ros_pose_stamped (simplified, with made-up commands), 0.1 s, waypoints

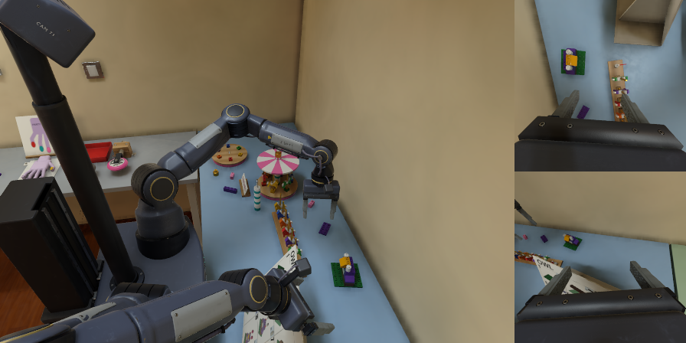R 413 -216 338, 68 18 -71, 25 -97 0, 110. L 565 147 219, -5 -20 -98, -97 24 0, 78. Base. Camera 236 -565 987, 14 78 -61, 98 -18 -1
right_pose: {position: {x: 0.4130, y: -0.2161, z: 0.3380}, orientation: {x: -0.916, y: -0.118, z: -0.380, w: 0.050}}
right_gripper: {position: 0.1100}
left_pose: {position: {x: 0.5655, y: 0.1473, z: 0.2193}, orientation: {x: 0.614, y: -0.782, z: 0.066, w: 0.082}}
left_gripper: {position: 0.0778}
base: {forward: 0.0000, left: 0.0000, turn_left: 0.000}

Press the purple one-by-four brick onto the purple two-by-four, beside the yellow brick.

right_pose: {position: {x: 0.4130, y: -0.2158, z: 0.3381}, orientation: {x: -0.916, y: -0.118, z: -0.380, w: 0.050}}
left_pose: {position: {x: 0.5550, y: 0.1635, z: 0.2195}, orientation: {x: 0.676, y: -0.727, z: 0.079, w: 0.087}}
base: {forward: 0.0000, left: 0.0001, turn_left: 0.000}
